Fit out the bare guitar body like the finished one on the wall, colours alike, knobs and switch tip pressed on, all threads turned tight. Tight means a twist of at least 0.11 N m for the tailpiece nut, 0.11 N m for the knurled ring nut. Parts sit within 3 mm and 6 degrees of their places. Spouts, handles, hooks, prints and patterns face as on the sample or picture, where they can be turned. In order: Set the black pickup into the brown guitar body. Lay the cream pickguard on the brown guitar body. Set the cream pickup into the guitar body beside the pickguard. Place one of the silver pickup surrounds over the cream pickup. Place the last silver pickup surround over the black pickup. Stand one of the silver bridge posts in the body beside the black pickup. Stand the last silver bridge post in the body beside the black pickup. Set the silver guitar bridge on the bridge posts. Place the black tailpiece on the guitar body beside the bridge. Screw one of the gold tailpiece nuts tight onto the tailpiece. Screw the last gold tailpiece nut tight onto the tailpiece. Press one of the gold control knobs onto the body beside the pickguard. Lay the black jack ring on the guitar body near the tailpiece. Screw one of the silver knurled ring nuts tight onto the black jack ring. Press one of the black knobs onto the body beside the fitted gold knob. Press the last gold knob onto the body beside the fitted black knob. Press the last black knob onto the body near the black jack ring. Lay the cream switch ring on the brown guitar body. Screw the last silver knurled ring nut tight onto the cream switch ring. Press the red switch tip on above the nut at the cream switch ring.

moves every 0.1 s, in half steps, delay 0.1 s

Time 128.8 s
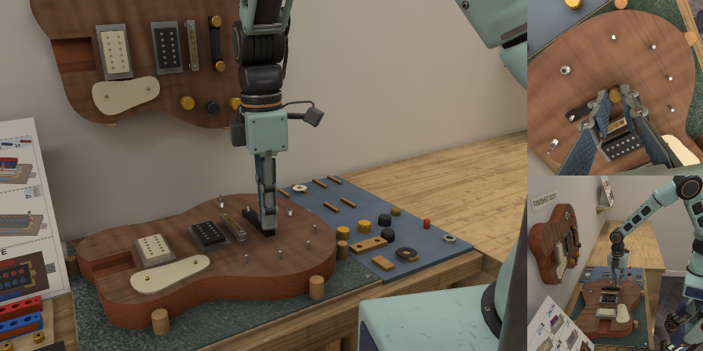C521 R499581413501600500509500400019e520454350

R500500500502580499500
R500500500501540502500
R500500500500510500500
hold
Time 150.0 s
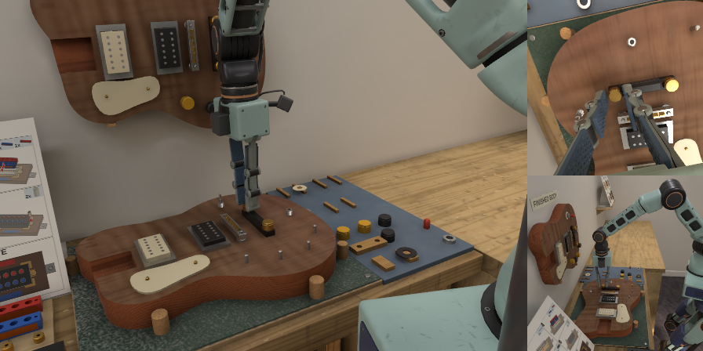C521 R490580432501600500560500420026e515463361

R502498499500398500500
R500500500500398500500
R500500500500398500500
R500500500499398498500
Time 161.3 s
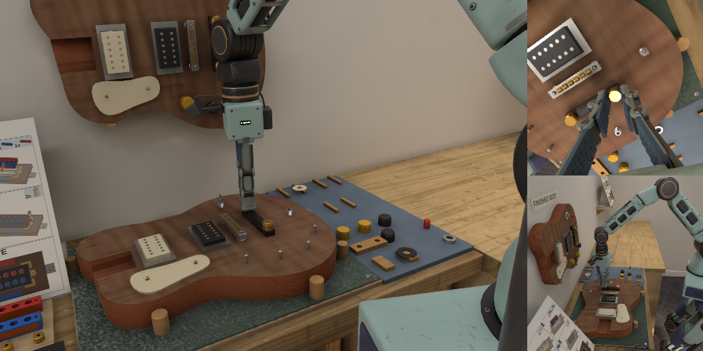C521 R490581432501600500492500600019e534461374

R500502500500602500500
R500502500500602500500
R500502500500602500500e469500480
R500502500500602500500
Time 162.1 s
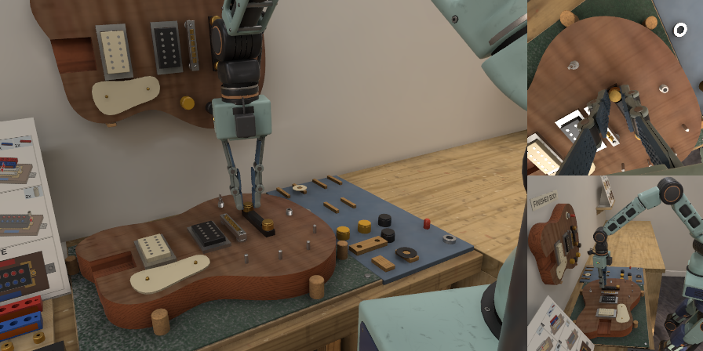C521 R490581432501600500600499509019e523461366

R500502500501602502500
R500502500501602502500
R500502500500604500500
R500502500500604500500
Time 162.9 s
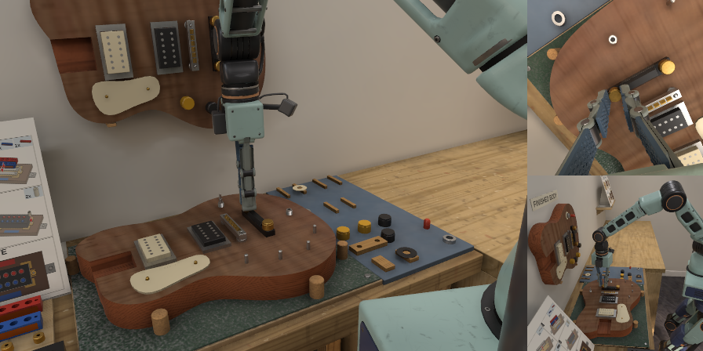C521 R490581431500600500511500401019e511465359

R500502500500602500500
R500502500500602500500
R500500500500580500500
R500500500500538500500
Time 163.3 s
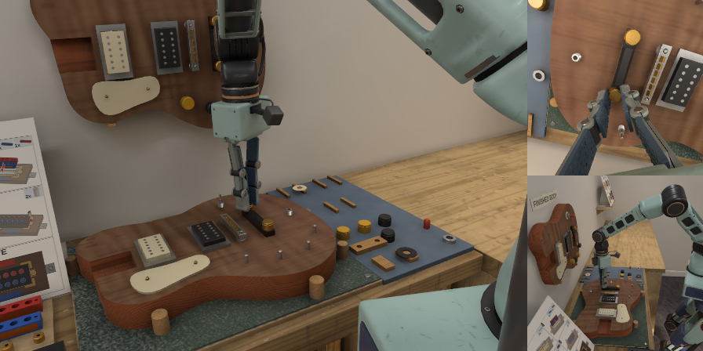C521 R490581431500600500440500420019e506468356

hold
hold
R500500500500500500510
R500500500500500500507
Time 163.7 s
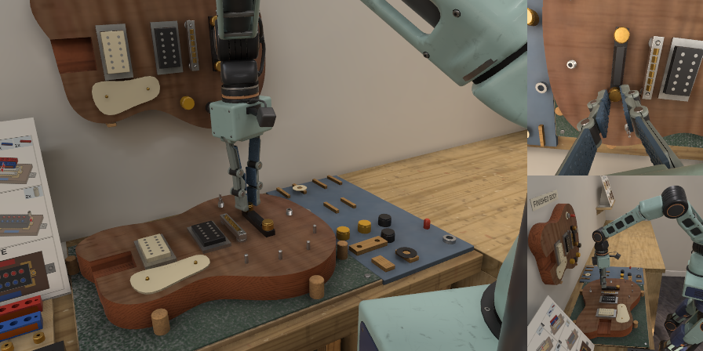C521 R490581431500600500433501426019e504469355

hold
hold
R500500500500492500500
R500500500500458500500
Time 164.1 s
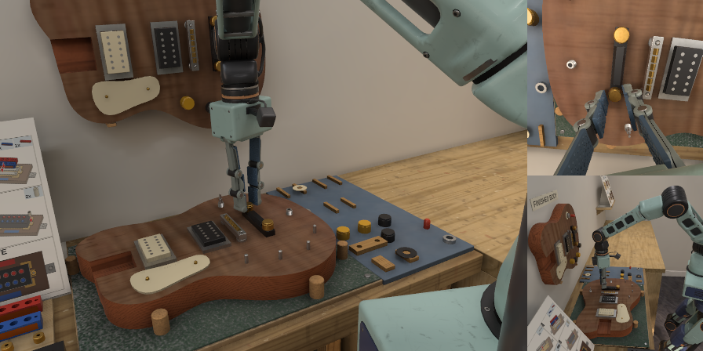C521 R490581431500600500433501426026e504469355

R500500500500418500500
R500500500500400500500
R500500500500396500500e523488513
R500500500500398500500
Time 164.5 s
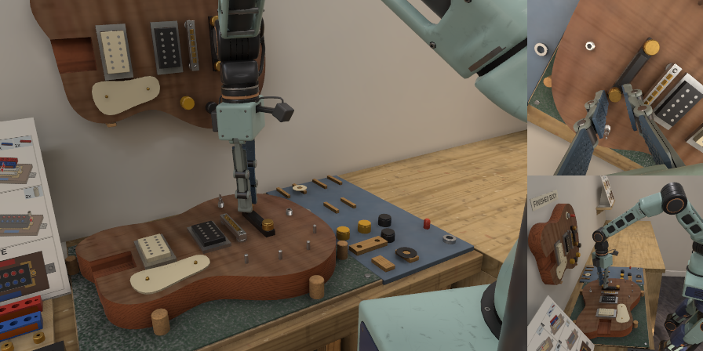C521 R490581431500600500487500401026e509466358

R500500500500398500500
R500500500500398500500
R500500500500398500500
R500500500502398499500
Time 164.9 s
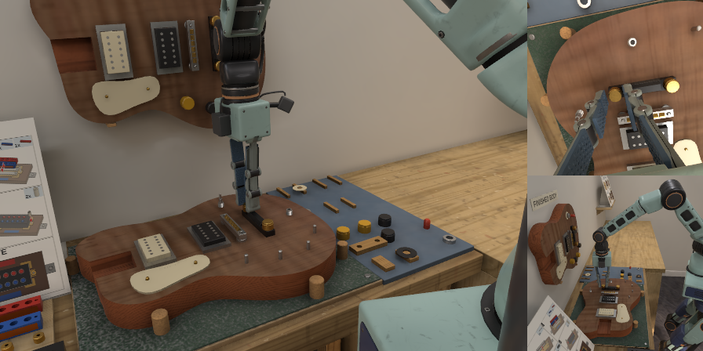C521 R490581431500600500561500420026e514464361

R500498500500398500500
R500500500499398498500
R501502502499400498500
R500500500500398500500
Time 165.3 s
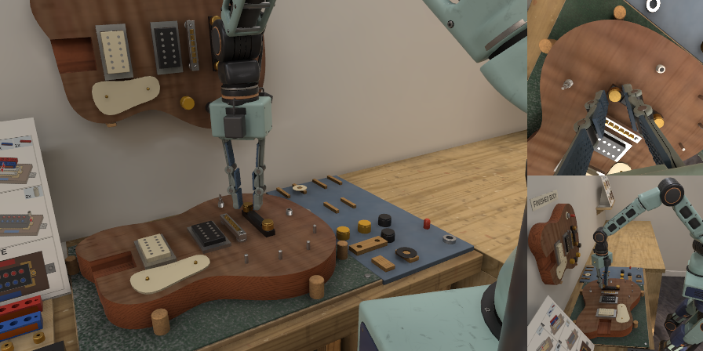C521 R490581432501600500599499485026e520462365

R500498500500396500500
R500500500500398500500
R500500500500400500500
R502500499500400500500e519498511
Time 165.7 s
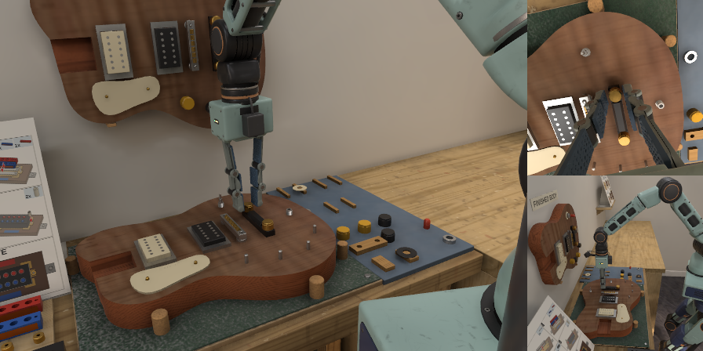C521 R490581432501600500581499559026e526461368

R500500500500398500500
R499500498500396500500
R500500500500398500500
R500500500500396500500
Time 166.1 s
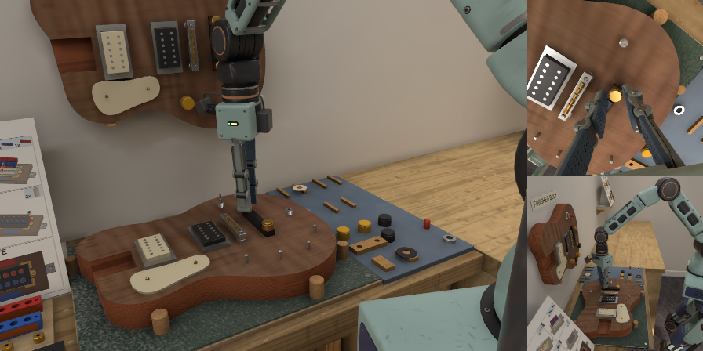C521 R490581431500600500516500599026e531460371

R500502500499398498500
R500502500502398499500
R500500500500396500500
R500498500500398500500
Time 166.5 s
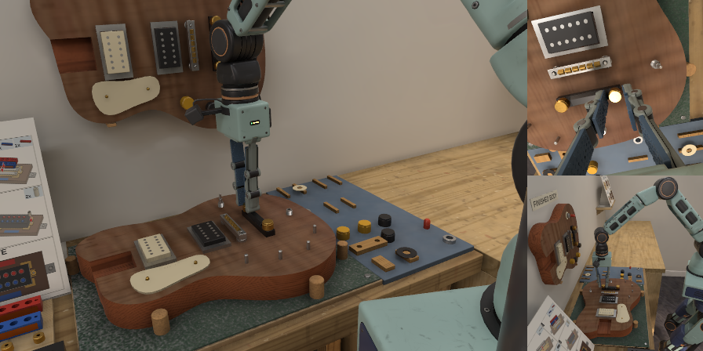C521 R490581432501600501442500581026e536461375

R500500500500400500500
R500500500500398500500
R500500500500406500500
R500500500500440500500
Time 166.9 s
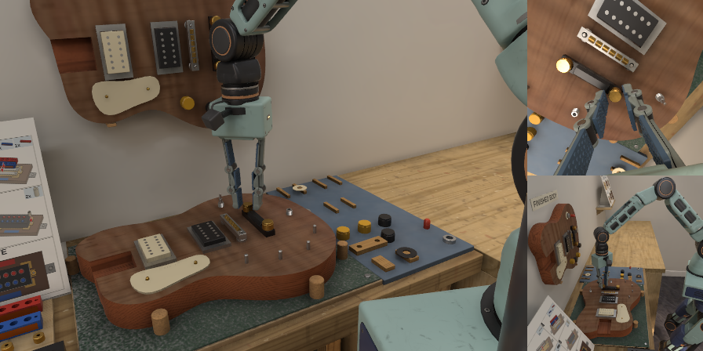C521 R490581432500600500402500519026e542462379

hold
hold
R500500500500500500484
hold
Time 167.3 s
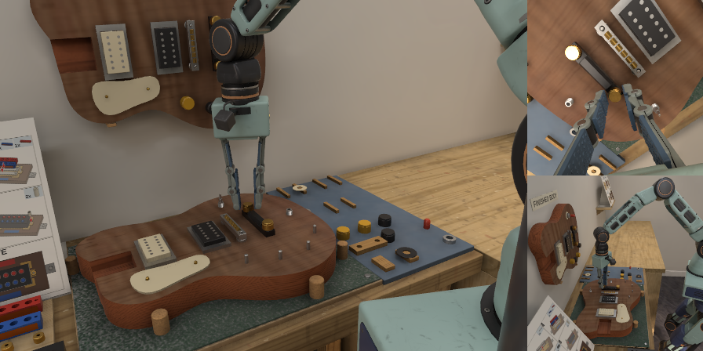C521 R490581432500600500400500501026e544463381

hold
R500500500
hold
hold
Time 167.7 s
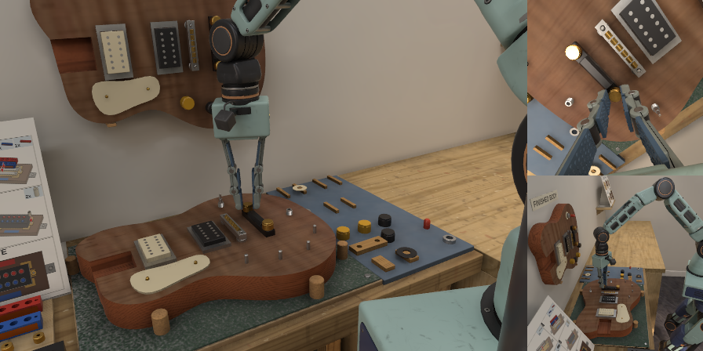C521 R490581432501600500400501500019e544463381

R500500500500508500500
R500500500500544500500
R500502500500582500500
R500502500500600500500e469490480
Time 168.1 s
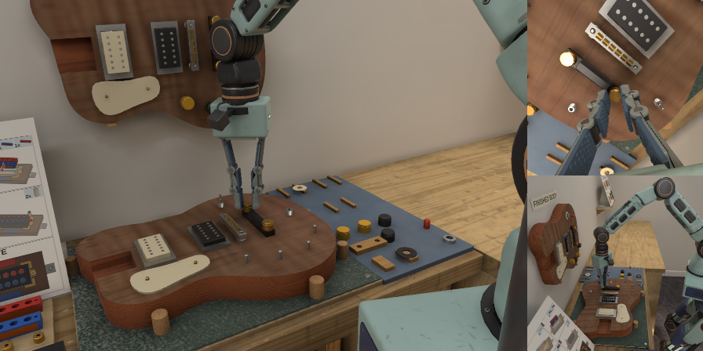C521 R490581432501600500403501523019e543463380

R500502500500604500500
R500502500500602500500
R500502500500602500500
R500502500500602500500
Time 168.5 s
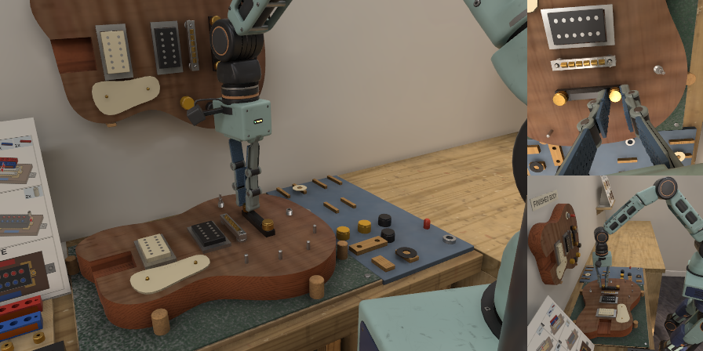C521 R490581432500600500447500585019e537461376

R500502500500604500500
R500502500500602500500
R500502500500604500500
R500502500500604500500
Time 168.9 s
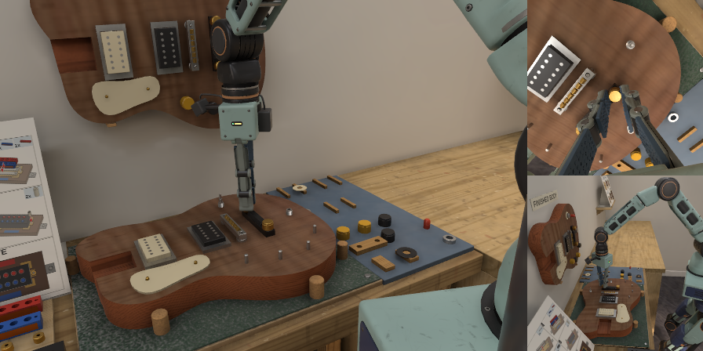C521 R490581432500600500522500598019e532461373

R500502500500602500500
R500502500500602500500
R500502500500602500500
R500502500500602500500
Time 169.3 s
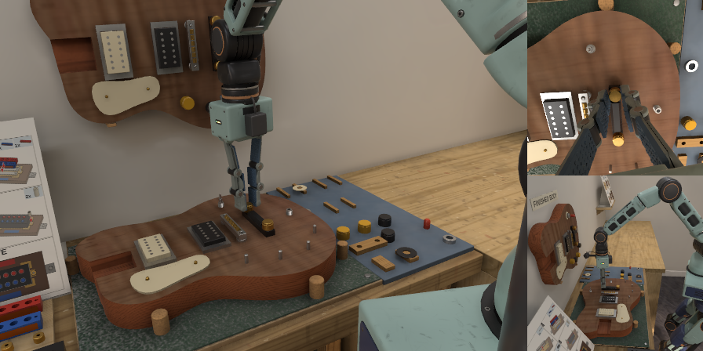C521 R490581432501600500584499554019e527461369

R500502500500604500500e469506480
R500502500500604500500
R500502500500604500500
R500502500501604502500
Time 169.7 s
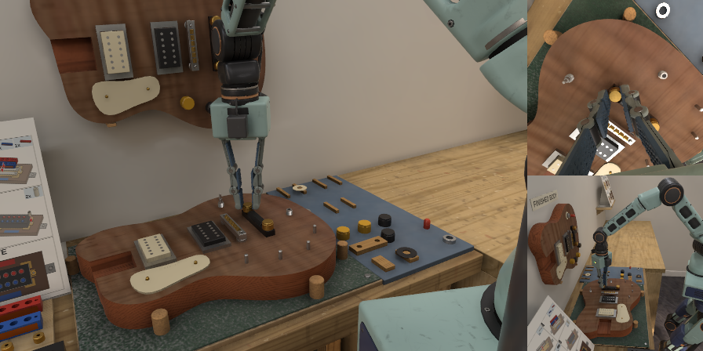C521 R490581432501600500598499479019e520462365

R500500500501602502500
R500500500500604500500
R500500500500604500500
R499500498500604500500
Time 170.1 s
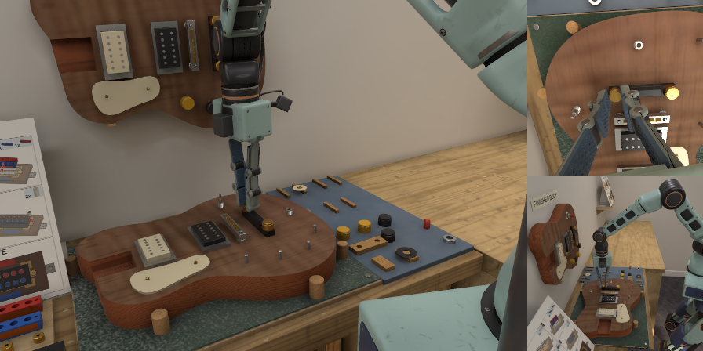C521 R490581432501600500554500416018e515463362

R500500500500604500500
R500502500500604500500e468516481
R500502500501598502500
R500500500500560500500
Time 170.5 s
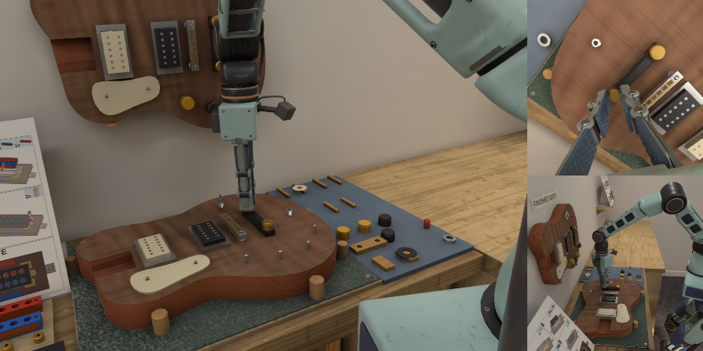C521 R490581431500600500480500402018e509466358

R500500500500520500500
hold
hold
R500500500500544500500
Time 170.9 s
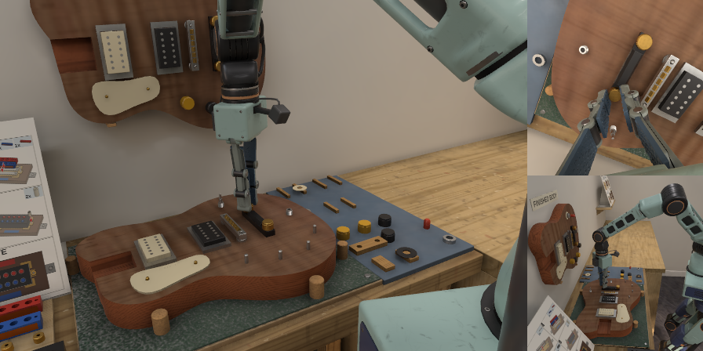C521 R490581431500600500464501407018e507467357

R500500500500580500500
R500500500500560500500
R500500500500522500500
hold
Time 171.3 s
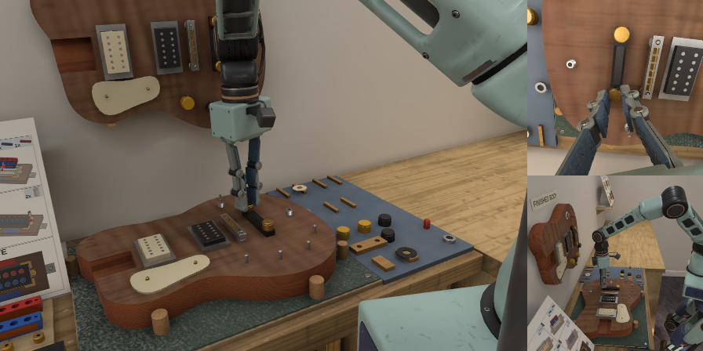C521 R490581432500600500432501427019e504469355

hold
R502500499500500500511
hold
hold
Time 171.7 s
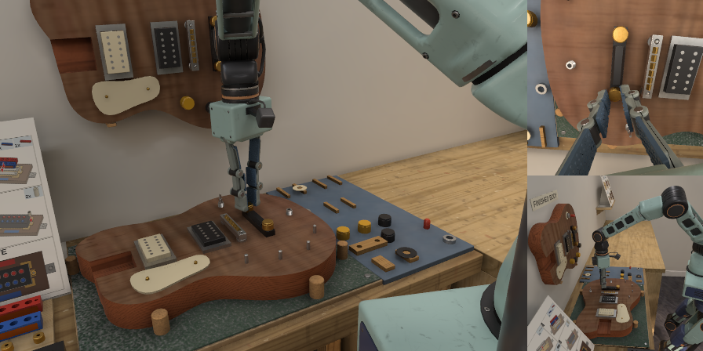C521 R490581431500600500431500428021e504469355

hold
R498498501
R500488500
R504478499500494500505
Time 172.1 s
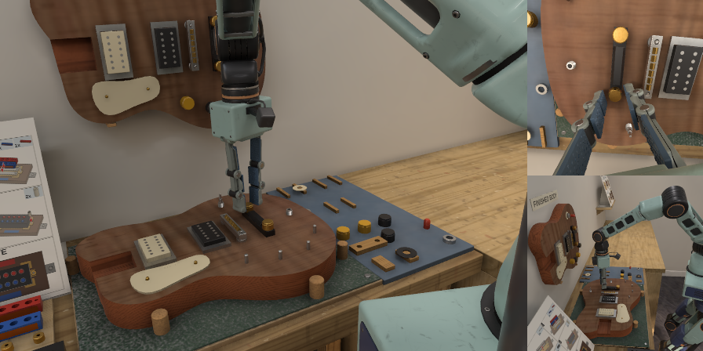C521 R490580431500600500431501428030e504469355

R526472499500474500500
R553474500500456500500
R578484501500454500500
R593492502500458500500
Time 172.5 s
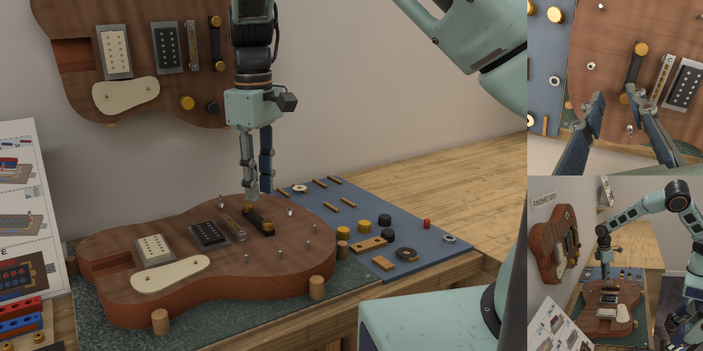C521 R498575431500600501449501414035e509464355

R599498500499458498500e545474513
R603500503499454498500e546476515
R600502502500454500500
R600504502500452500500
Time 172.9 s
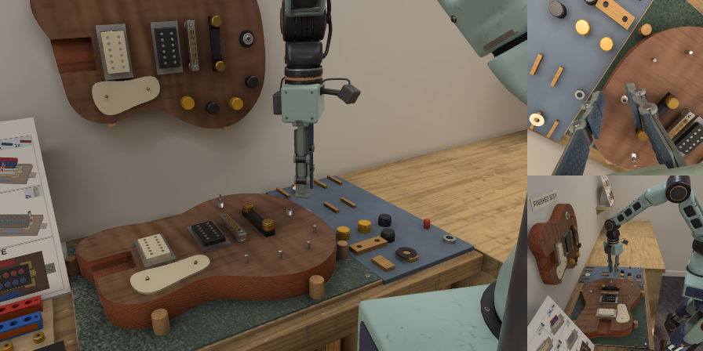C521 R520574432500600500480500402035e520457357

R595514501499450498500
R590528502501446497500
R572548502502440499500
R549560501500442500500
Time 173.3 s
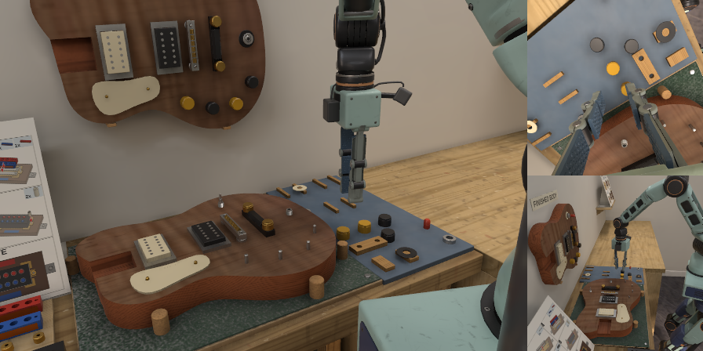C521 R540579432500600500519500402035e531454362

R524554500499458498500
R507536500499478498500
R502516499
R500504500
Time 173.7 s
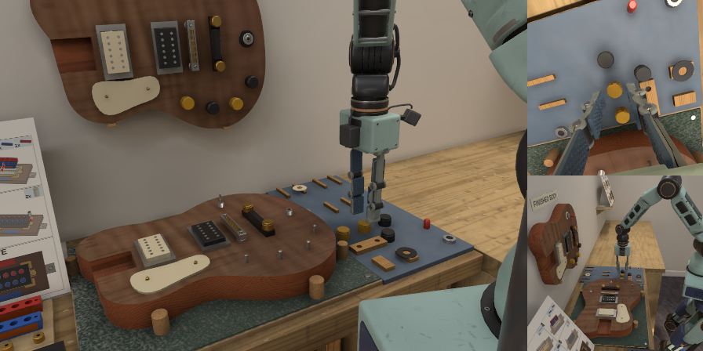C521 R545589432500600499545499411035e535457370

R500500500
hold
R500502500
R500512500
R500524500
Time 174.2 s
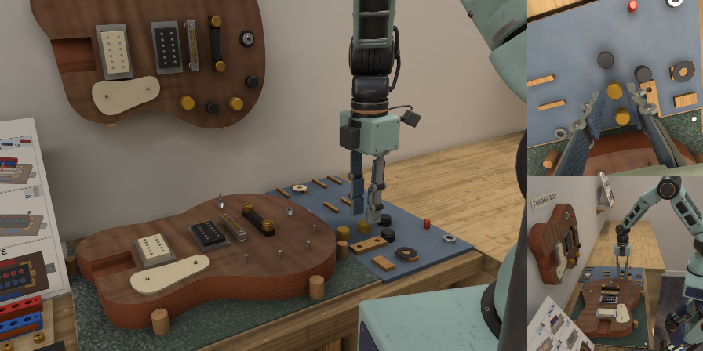C521 R545590432500600500545500410035e535458370

R498526501
R500522500
R500512500
hold
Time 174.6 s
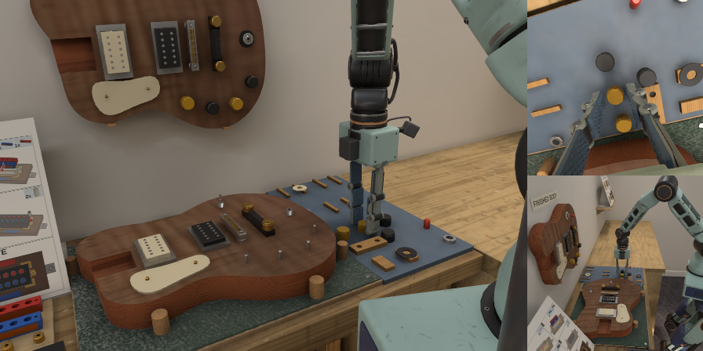C521 R545595432500600499544499410035e534460373

hold
R500500500501500502480
hold
hold
hold
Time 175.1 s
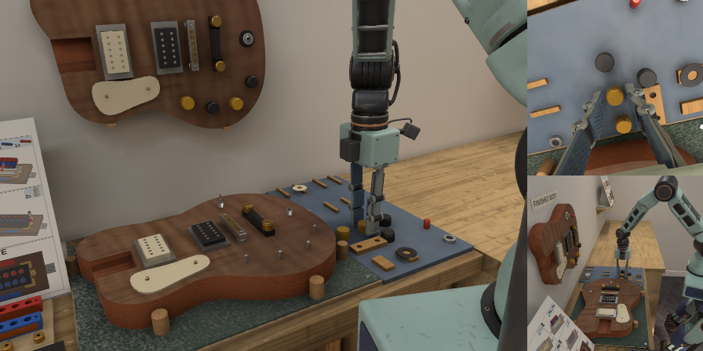C521 R545595432500600500544500410027e535460374

hold
hold
hold
hold
R500484500
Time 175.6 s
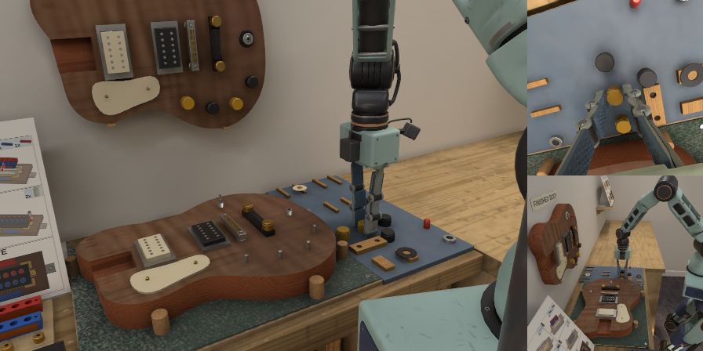C521 R545595432500600500544500410024e535460374

R499466498
R494438494
R486420490
R465420473
